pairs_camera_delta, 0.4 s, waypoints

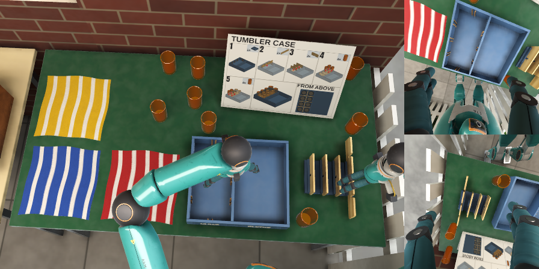R 471 133 1197, 1 34 94, -98 21 -6, 126, tips 0 -75 146, 12 74 147, -12 74 147. L 82 117 1199, 1 33 94, 98 -21 6, 126, tips 0 75 145, 12 -74 147, -12 -74 147. Base. Camera 1461, -1 -34 -94

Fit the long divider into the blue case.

R: position x=-1 y=-1 z=+0 rotation rx=-0.1 ry=+0.0 rz=+0.0 | L: position x=-1 y=+0 z=+0 rotation rx=+0.9 ry=+0.0 rz=+0.0 | base forward=+11 left=-49 turn_left=+0.6
